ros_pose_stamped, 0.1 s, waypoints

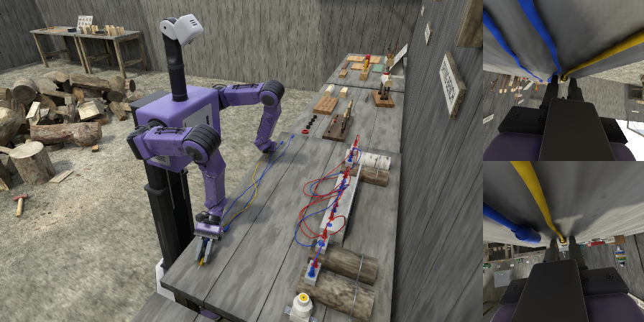R 339 -338 18, 16 -77 -61, 98 20 0, 23. L 245 502 20, -9 79 -61, -99 -12 -1, 22. Base. Camera 821 -894 883, -41 74 -53, 88 47 -2
right_pose: {position: {x: 0.3392, y: -0.3377, z: 0.0184}, orientation: {x: 0.570, y: 0.694, z: -0.278, w: 0.340}}
right_gripper: {position: 0.0227}
left_pose: {position: {x: 0.2453, y: 0.5024, z: 0.0202}, orientation: {x: -0.672, y: 0.595, z: 0.327, w: 0.297}}
left_gripper: {position: 0.0224}
base: {forward: 0.0000, left: 0.0000, turn_left: 0.000}

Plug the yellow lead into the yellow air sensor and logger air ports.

right_pose: {position: {x: 0.3398, y: -0.3370, z: 0.0179}, orientation: {x: 0.564, y: 0.700, z: -0.276, w: 0.341}}
right_gripper: {position: 0.0000}
left_pose: {position: {x: 0.2452, y: 0.5022, z: 0.0171}, orientation: {x: -0.677, y: 0.592, z: 0.328, w: 0.289}}
left_gripper: {position: 0.0003}
base: {forward: -0.0001, left: 0.0000, turn_left: 0.000}
